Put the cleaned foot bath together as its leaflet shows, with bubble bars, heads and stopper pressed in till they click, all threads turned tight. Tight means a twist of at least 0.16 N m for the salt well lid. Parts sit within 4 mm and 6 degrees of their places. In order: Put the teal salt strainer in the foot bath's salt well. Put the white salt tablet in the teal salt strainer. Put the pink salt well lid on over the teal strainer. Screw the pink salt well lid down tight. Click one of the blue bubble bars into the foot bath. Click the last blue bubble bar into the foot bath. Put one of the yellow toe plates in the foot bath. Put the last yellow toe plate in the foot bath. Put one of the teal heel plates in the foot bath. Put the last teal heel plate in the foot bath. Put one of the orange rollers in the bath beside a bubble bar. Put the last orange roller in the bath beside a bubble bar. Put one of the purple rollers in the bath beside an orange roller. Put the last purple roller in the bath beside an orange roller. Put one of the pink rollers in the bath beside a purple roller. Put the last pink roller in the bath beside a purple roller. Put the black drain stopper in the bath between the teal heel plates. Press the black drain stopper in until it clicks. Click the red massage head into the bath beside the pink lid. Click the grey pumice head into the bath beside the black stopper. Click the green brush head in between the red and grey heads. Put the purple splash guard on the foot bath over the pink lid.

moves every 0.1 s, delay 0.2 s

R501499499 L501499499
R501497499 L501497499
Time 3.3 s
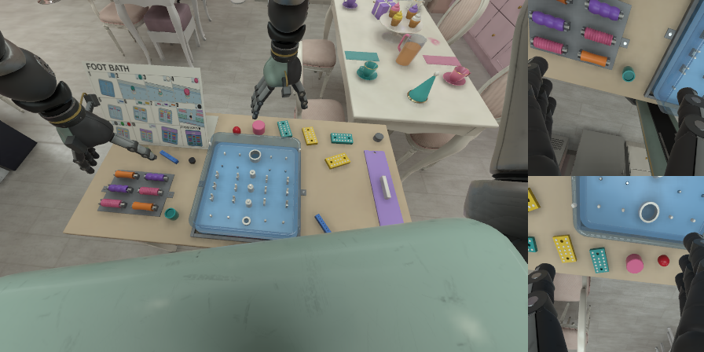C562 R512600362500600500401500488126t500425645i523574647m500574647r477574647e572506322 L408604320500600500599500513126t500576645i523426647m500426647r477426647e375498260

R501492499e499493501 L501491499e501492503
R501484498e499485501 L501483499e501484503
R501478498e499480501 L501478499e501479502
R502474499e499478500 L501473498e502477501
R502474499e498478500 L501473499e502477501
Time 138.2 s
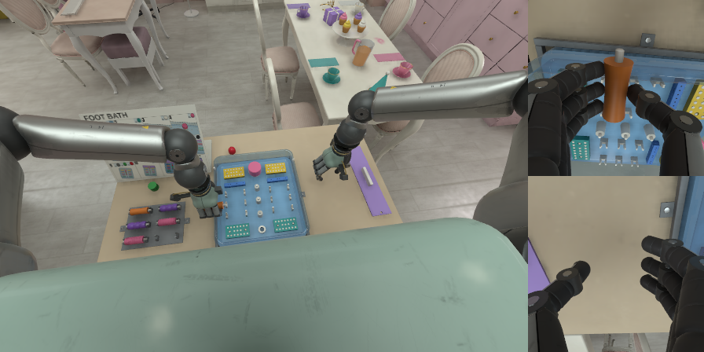C562 R565663345502600500401502488053t500463645i523534647m500534647r477534647e615549312 L459661309500600500487500599022t500520645i523481647m500481647r477480646e392559303

R523502525501500501500 L547503519e547505518
R516501517 L546503519
R508500508 L546504520
L546505519
R499499499 L546506519
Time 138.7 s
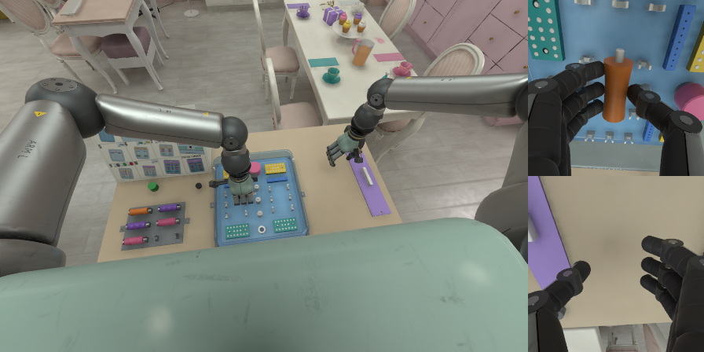C562 R580666360500600500401500488053t500464645i523534647m500534647r477534647e616550311 L485662321499600499487501599022t500520645i523481647m500481647r477480646e419560315

R499499499 L544508519
R499499499500500500500 L541511517
L535513515
L523515510
L511516504
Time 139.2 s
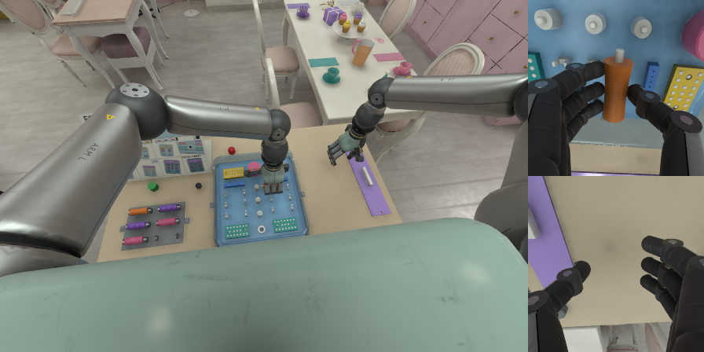C562 R581666361500600500401500488053t500464645i523534647m500534647r477534647e616550311 L512668332500600499487501599022t500520645i523481647m500481647r477480646e449566317

L503510501502501499500
hold
hold
L499499499500500500500
hold
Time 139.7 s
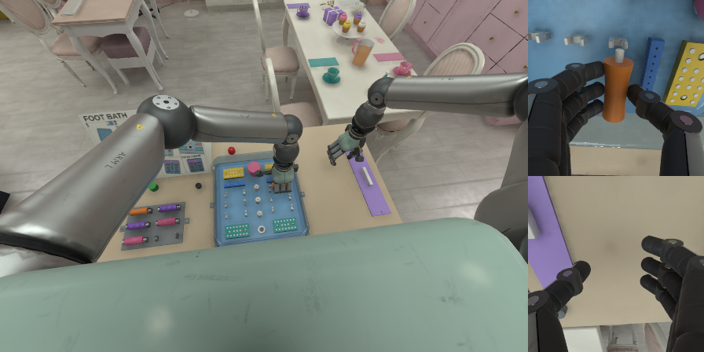C562 R580666361500600500401500488053t500464645i523534647m500534647r477534647e616550311 L517673335500600500488500599022t500520645i523481647m500481647r477480646e453569316

hold
hold
hold
R498498498 L498499498
R497498498 L497499498
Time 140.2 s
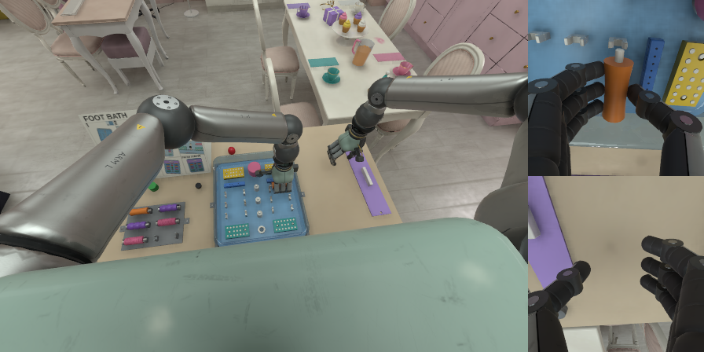C562 R581666361500600500401500488053t500464645i523534647m500534647r477534647e616550311 L517673335500600500488500599022t500520645i523481647m500481647r477480646e453569316

hold
hold
hold
L499504498500499500500
L499510498
L498511498500499500500
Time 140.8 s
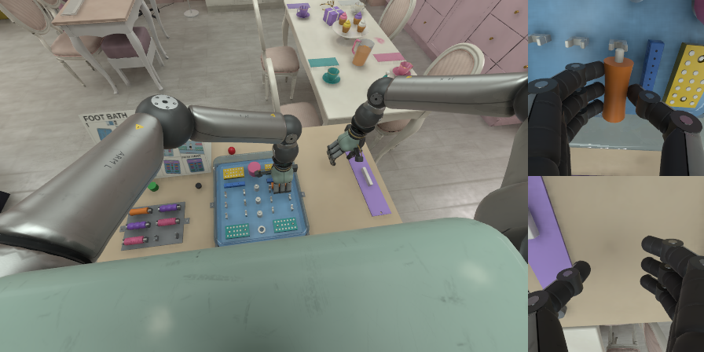C562 R580666361500600500401500488053t500464645i523534647m500534647r477534647e616550312 L516673335500600500488500599022t500520645i523481647m500481647r477480646e453569316

L498509499
L499507499
L500506499
L500504499
L499502498
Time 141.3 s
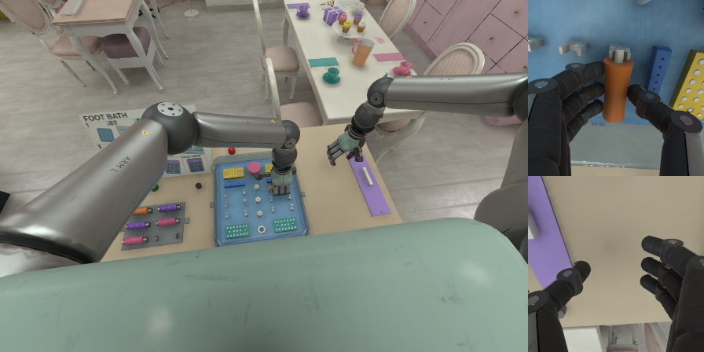C562 R580666361500600500401500488053t500464645i523534647m500534647r477534647e616550312 L516679334500600500487500599022t500520645i523481647m500481647r477480646e454572315

hold
hold
L499499499
hold
Lt500492497i500505498m500505498r500504499
Lt500497500i500502500m500502500r500501500
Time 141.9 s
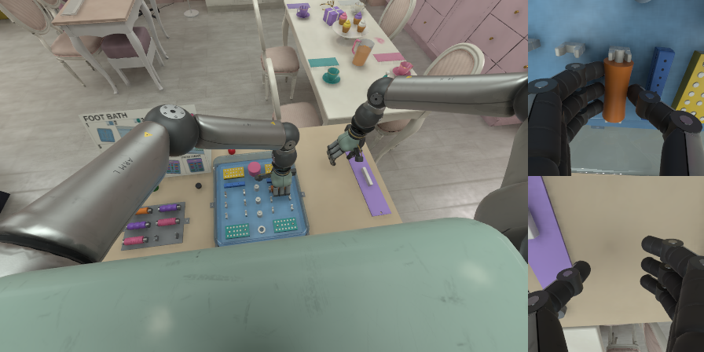C562 R580666361500600500401500488053t500464645i523534647m500534647r477534647e616550312 L516680334500600500487500599022t500520645i523481647m500481647r477480646e454573314

Lt500501500i500499500m500499500r500499500
hold
Li500499500m500499500r500499500
Lt500501500i500499500m500499500r500499500
Lt500503500i500497500m500497500r500497500
hold
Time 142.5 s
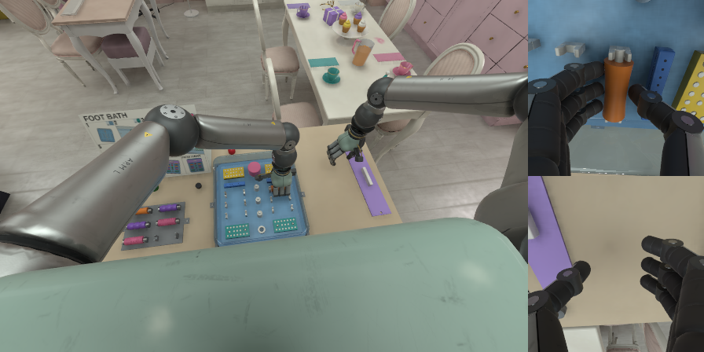C562 R580666361500600500401500488053t500464645i523534647m500534647r477534647e616550312 L516680334500600500487500599025t500522645i523479647m500479647r477479647e454573314

hold
hold
L499498499
L499490499t500501500
L497480498i500499500m500499500r500499500
L490470497t500504500i500497500m500497500r500497500
